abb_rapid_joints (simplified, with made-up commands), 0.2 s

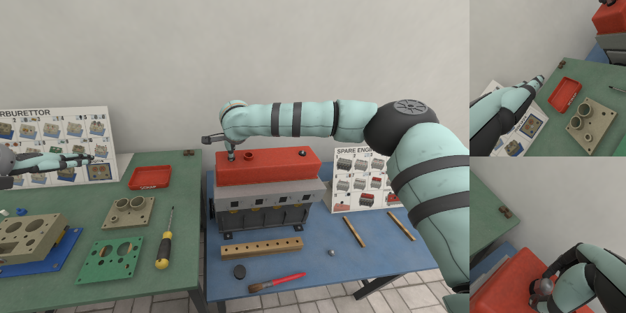R joints 101 42 -87 88 89 -82 103, 590 -58 1043, -1 -1 -100, 100 -6 -1, 15, tips 13 20 104, 13 59 105, 5 36 61. L joints 43 99 -24 124 106 -75 55, 437 326 1106, -1 0 -100, -98 21 1, 25, tips 46 -87 63, 22 -120 81, 4 -129 86. Torso joints 275. Base. Head -7 34. Camera 130 -8 1414, 77 -11 -63, -13 -99 1
T_ROB_R: MoveAbsJ [100.8,41.6,-87.5,88.1,88.9,-82.0,102.7], v10, fine, tool0;
T_ROB_R: g_MoveTo 14.9;
T_ROB_R: Set_thumb [12.9,20.0,103.9];
T_ROB_R: Set_index [12.7,58.9,105.2];
T_ROB_R: Set_middle [5.3,36.3,60.9];
T_ROB_L: MoveAbsJ [43.0,98.6,-23.6,124.1,106.3,-74.6,55.4], v10, fine, tool0;
T_ROB_L: g_MoveTo 24.8;
T_ROB_L: Set_thumb [46.4,-87.1,62.7];
T_ROB_L: Set_index [22.5,-120.1,81.3];
T_ROB_L: Set_middle [3.7,-128.8,86.0];
Set_torso [274.9];
Set_base [0.0,0.0,0.0];
Set_head [-7.3,33.9];

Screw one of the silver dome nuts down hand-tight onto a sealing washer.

T_ROB_R: MoveAbsJ [93.9,46.6,-79.7,88.3,89.6,-66.3,64.0], v200, fine, tool0;
T_ROB_R: g_MoveTo 15.3;
T_ROB_R: Set_thumb [12.5,20.0,104.0];
T_ROB_R: Set_index [12.6,58.7,105.1];
T_ROB_R: Set_middle [5.6,36.3,62.6];
T_ROB_L: MoveAbsJ [42.8,98.7,-23.5,124.0,106.4,-74.4,55.1], v20, fine, tool0;
T_ROB_L: g_MoveTo 24.4;
T_ROB_L: Set_thumb [46.5,-87.0,62.8];
